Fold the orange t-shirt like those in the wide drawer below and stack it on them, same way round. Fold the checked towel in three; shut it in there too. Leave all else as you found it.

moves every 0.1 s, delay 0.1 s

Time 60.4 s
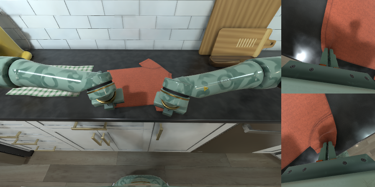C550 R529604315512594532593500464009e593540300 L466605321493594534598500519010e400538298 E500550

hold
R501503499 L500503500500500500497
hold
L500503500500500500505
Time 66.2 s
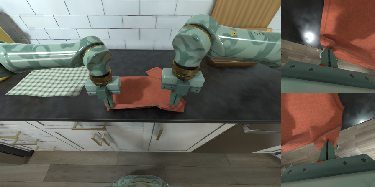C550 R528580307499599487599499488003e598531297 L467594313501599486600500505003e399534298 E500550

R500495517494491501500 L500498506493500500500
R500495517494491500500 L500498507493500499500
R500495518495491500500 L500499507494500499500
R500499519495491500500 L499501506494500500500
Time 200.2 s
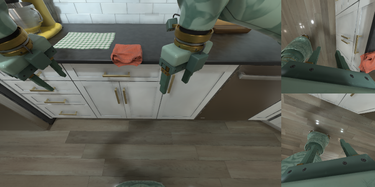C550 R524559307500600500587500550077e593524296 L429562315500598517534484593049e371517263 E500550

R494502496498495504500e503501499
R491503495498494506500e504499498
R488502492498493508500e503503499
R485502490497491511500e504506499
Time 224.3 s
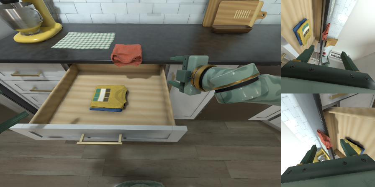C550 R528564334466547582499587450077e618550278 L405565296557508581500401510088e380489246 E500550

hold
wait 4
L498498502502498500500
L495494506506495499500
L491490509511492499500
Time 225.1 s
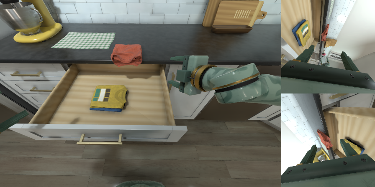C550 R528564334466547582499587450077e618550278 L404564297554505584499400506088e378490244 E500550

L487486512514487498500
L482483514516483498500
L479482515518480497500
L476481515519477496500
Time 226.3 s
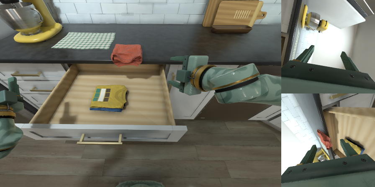C550 R529564334466547582499587450077e618550278 L385553321455467583497407462088e360541233 E500550

L535531534484501474500e509540539
L542532534480506476500e512527541
L550522533478511484500e514516540
L558512529478515490500e515508540
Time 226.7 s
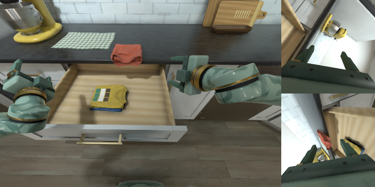C550 R528564334466547582499587450077e618550278 L403565336456508590466406491088e365554251 E500550

L558498522481518498500e514500536
L554486516484519506500e513493533
L549480511488519510500e511488529
L545479506491519511500e511485525
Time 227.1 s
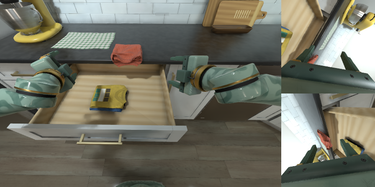C550 R528564334466547582499587450077e618550278 L428561344480529594474406524088e372552267 E500550

L539481502493518511500e511486520
L533483499494516510500e508487515
L526486498496512508500e507489513
L519489498498509505500e505491509
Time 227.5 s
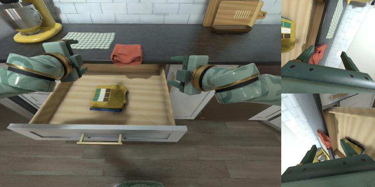C550 R528564334466547582499587450077e618550278 L443554345497536593496407536088e376547275 E500550

L512493498499506503500
hold
hold
hold
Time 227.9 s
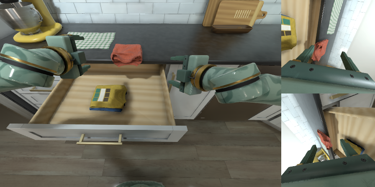C550 R528564334466547582499587450077e618550278 L446552344501537593500407537088e377545276 E500550

hold
B502503500
B506509500
B511516500
B516522500
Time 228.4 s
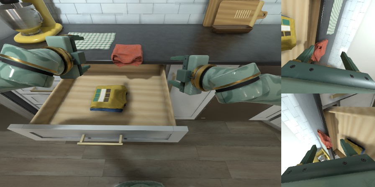C550 R528564334466547582499587450077e616550279 L445552344500537593500407537088e375545277 E500550

B519526500
B521528500
B520528500
B518526500
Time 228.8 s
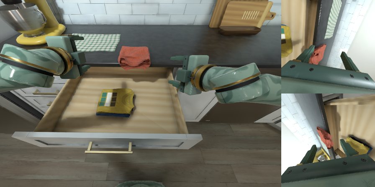C550 R528564334466547582499587450077e616550279 L446552344500537593500407537088e375545277 E500550

B515521500
B510514500
B504506500
hold
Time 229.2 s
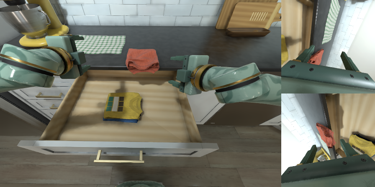C550 R529564334466547582500587450077e618550277 L446552344501537593500407537088e377545275 E500550

hold
hold
hold
hold
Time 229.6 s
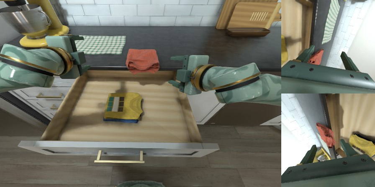C550 R528564334466547582499587450077e618550278 L446552344501537593500407537088e376545275 E500550

hold
R496502504501500500503 L513505501500499501500
R492504510502499500505 L526512503499497501503
R492505512 L531515505498497501500
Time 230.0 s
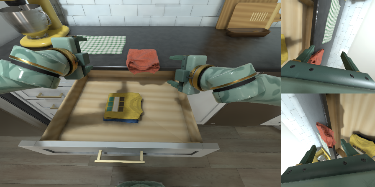C550 R527565336466546582500587451082e616551279 L451554345498538593500407538091e382547282 E500550

R492504511502499501503 L531514504499497501500
R491504510502499501500 L530513502499497502500
R491504511502499500503 L531513503499497502500
R492504511502499500500 L531514504499497501500
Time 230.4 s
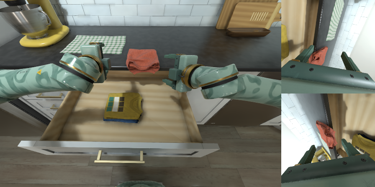C550 R523567341464544583500588453088e613554282 L465561347493539592501408539091e398552293 E500550

R492504511502499501500 L530514503498497501500e535508517
R491504511502498501500 L530513503498497501500e536507515
R491504510502498501505 L530512503499497501503e536509512
R492504510502499500500 L530514503499497501500e536510509
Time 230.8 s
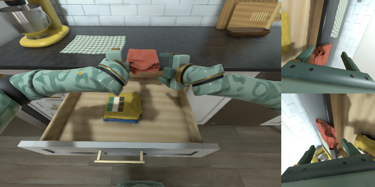C550 R519569347462540583500590456093e610557284 L480568349487541590500409542094e414556300 E500550

R492504510502499500500 L528512503499497501500
R495502506 L517507501
R499500501
hold
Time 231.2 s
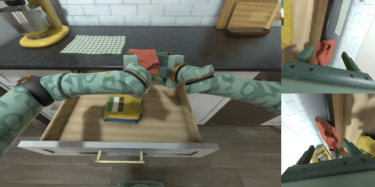C550 R517571350461539583500590457093e607558285 L486571350485542590500409542094e423559302 E500550

hold
hold
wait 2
R500510504501500500508 L500509505500500501508
R500520509501500500517 L500520510500500501516
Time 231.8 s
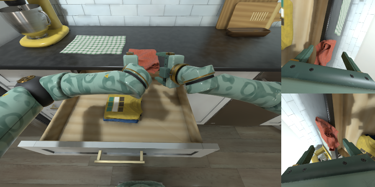C550 R517571350461539584500591458093e608559285 L486571350485542590500409542094e423559302 E500550

R500524511500500500500 L500524511
R500521511 L500521511
R500513513 L500513513
R500506517 L500506517
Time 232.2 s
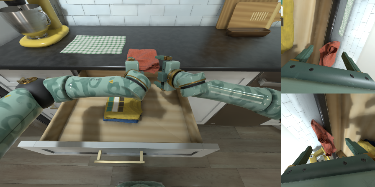C550 R517581355461539584500591458110e606563285 L486581355484542590501409542099e423560301 E500550

R500503519 L500502519e501489503
R500502519 L500501519e501489503
R500501519 L500502519e502493503
R500501518 L500502517e502495502
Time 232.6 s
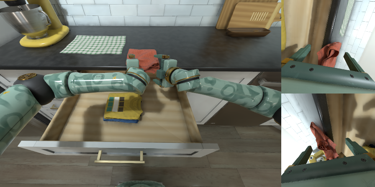C550 R517582364461539584500591458110e603563287 L486582364484542590500409542110e424556303 E500550

R500501511 L501500511
hold
hold
L499500499
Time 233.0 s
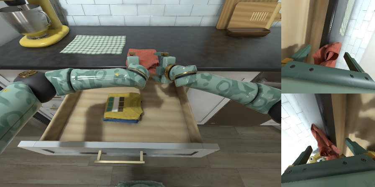C550 R517583368461539584500591458110e602562288 L486582368485542590500409542110e424555303 E500550

R500499500500500500478 L499500499500500500478
R500497500 L500498500
R500495501500500500473 L500495501500500499460
R500495502 L500494502500500499478
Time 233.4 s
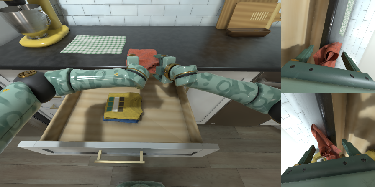C550 R517582368461539584500591458074e602562288 L486582368485542589500409542074e424555303 E500550

R500495502500500500481 L500495502500500500478
R500495501 L500496501
R500495500 L500496500
hold
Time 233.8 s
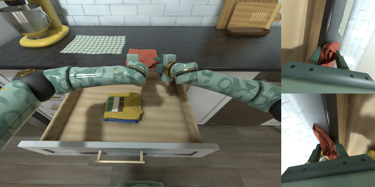C550 R517580369461539584500591458046e602561289 L486580369485542589500410543046e424554303 E500550

hold
R500500500500500500482 L500499499501500500490
L500499499501500500490
L500500500500500500492
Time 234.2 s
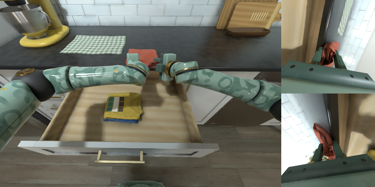C550 R517580369461539583500590457029e602561289 L486580369485541590500409542036e424554303 E500550

hold
hold
R500499500500500500490 L500499499500500500490
R500499500500500500490 L500499499500500500490
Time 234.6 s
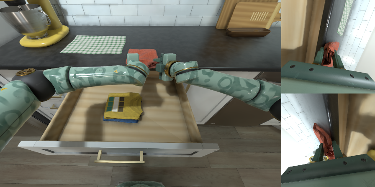C550 R517580369461539583500590457018e602560289 L486580369485542590500409542018e424554303 E500550

R500499499501500500495 L500499500500500500495
hold
hold
hold
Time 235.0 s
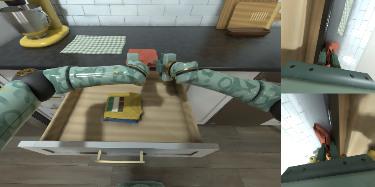C550 R517580369461539584500591458014e602561289 L486580369485542590500409542014e424554303 E500550

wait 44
R500500500500500500493 L500499499500500500493
R500500500500500500493 L500499499500500500493
hold
hold
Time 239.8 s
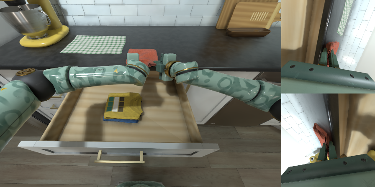C550 R517580369461539584500591458008e602561289 L486580369485542590500409542008e424554303 E500550

hold
R500499499
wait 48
R500494498494500500500 L499494498494500500500
R500488496488500500500 L499488496489500500500
R500485496486500500500e499471509 L500485495487500500500
R500486496486500500500 L500486495486500500500
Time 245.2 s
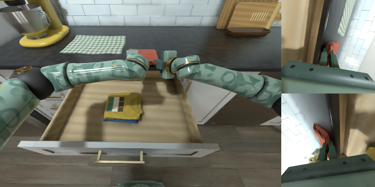C550 R517577368461548579499585448008e602553291 L486577368485551585500414552008e425551304 E500550

R500486496486500500500 L500486496486500500500
R499485494487500500500 L500486494486500500500
R498487490487500500500 L500487491487500500500
R498489487487500500500 L499489488487501501500e502483501
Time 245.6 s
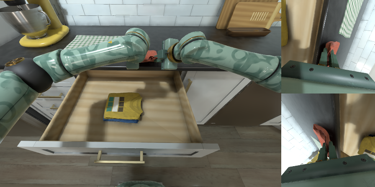C550 R517571366461563567499573432008e601543293 L486570366485568572500427569008e427544305 E500550

R498490487487500500500 L497490487488500501500
R498490487487500500500 L497491486488500500500
R497491486487500500500 L498491486487500500500
R497491486488500500500 L497490486487500500500
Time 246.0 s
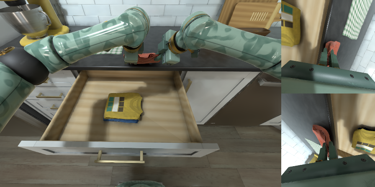C550 R516567360461575554499558419008e599536295 L485567360485580558501442581008e427538305 E500550

R498490486488500500500 L498490486487500500500
R498490486488501500500 L497490486488500500500
R496494483488504500500 L496494487488503501500
R493498480488506501500 L494498487488507501500
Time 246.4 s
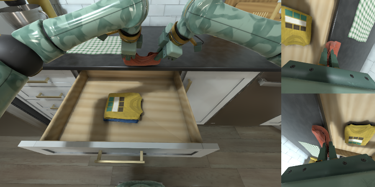C550 R515563354461583540498542409007e597531296 L484563354485590542502458591008e427531305 E500550

R492499479488508501500 L493500487489508501500
R492500478489508501500 L493499487489508502500
R492500478489508502500 L494499487488509502500
R493499478489508502500 L494499487489509502500
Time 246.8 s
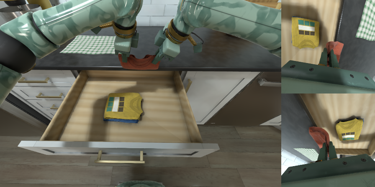C550 R511563344464589528484524404007e595527296 L481563348487596525516477596008e425529304 E500550

R492499478488508501500 L493499487489508502500
R491499479489509501500 L493500488489508501500
R489500482493511502500 L493501492493510501500
R487501485497512502500 L493501496497512502500
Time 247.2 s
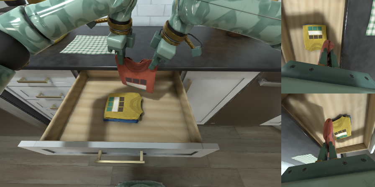C550 R507563335465592520470509405007e592523297 L478563344488598513530491595008e423528304 E500550

R486502487498512501500 L494501498498513502500
R485502487498512501500 L494502498498513501500e493503499
R485501487499513501500 L493502498499513501500e491503498
R485501487499513501500 L493502498499513501500
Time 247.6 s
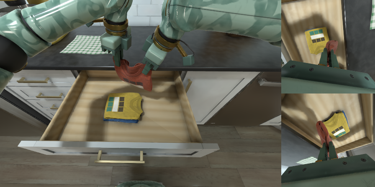C550 R501564330467592523454506411007e588518297 L475564343488598513546494589008e420529303 E500550

R486501487499513501500 L493501498499513501500
R486502487498513501500 L493502498499513501500e491504498
R486502487498512501500 L494502498499513501500e492500498
R486501486499512501500 L494502498498513501500e492502498
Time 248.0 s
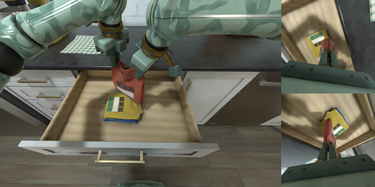C550 R494565324472592528436503424007e581513298 L472565342490599513565497576008e416531303 E500550

R486501487499513502500e481484499 L494501497498513501500
R486501487499513502500 L494502498499512501500
R486501486499513501500 L493502498499513501500
R485502487498513501500 L493502498499513501500e492501498
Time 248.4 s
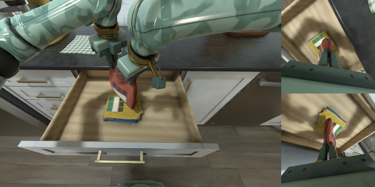C550 R488566319475592531423501436007e572506298 L469566342490599513577499564008e413534302 E500550

R484503492499513501500 L495502500499513500500e493501498
R483504496500513501500 L495503501500513501500
R482504498500513501500 L495504501500513501500
R482503498500513501500 L496504501500513500500
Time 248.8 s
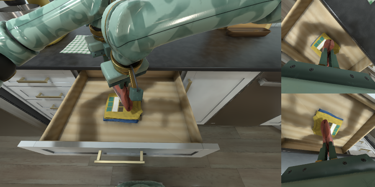C550 R481568316481592534412499453007e561502297 L467567342492599514588501547008e411536301 E500550

R482503497500513501500 L496505502500513501500
R483504497500513501500 L495504502500513501500
R483504497500513501500 L495504501500513501500e495505498
R482504498500513501500 L495504501500513501500e494504497
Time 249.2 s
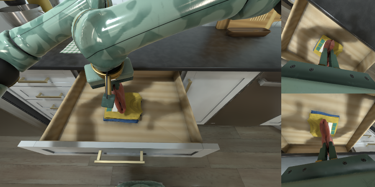C550 R473570315487592537404498472007e548499295 L465570343494599514596502529008e409540300 E500550

R482503497500513501500 L496504502500513500500
R482503497500513501500 L496504502500514500500
R483504497500513501500 L496504501501514501500
R484504497500512501500 L496504501501512501500
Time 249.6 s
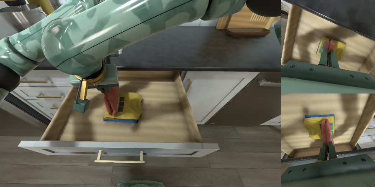C550 R465572314494592539400497492007e536499291 L463572344496599515600503508008e408544300 E500550

R490502498500507501500 L498502500500507500500
L499500500
hold
hold
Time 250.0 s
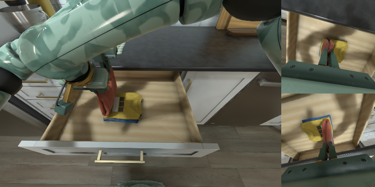C550 R462573313497592539400496500007e532499290 L462573344497599516600503499008e407546299 E500550

hold
hold
hold
hold
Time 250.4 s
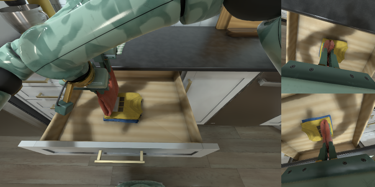C550 R462573313497592539400496500007e532499290 L462573344497599516600503500008e407546299 E500550

hold
hold
R500499499500501500500
hold
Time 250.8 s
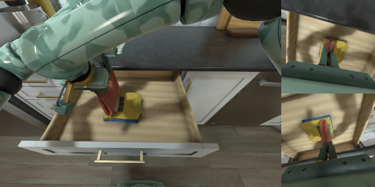C550 R462573313497592539400496500007e532499290 L462573344497599516600503500008e407546299 E500550

hold
hold
hold
hold
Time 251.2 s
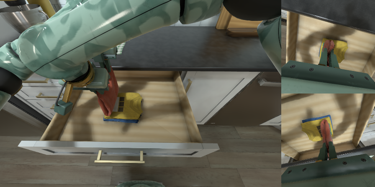C550 R462573313497592539400496501007e532499290 L462573344497599516600503500008e407546299 E500550

hold
hold
hold
hold
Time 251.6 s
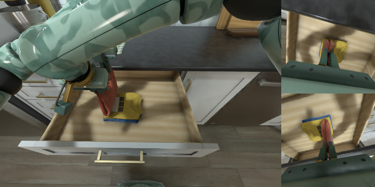C550 R462573313497592539400496501007e532499290 L462573344497599516600503500008e407546299 E500550

hold
hold
hold
hold
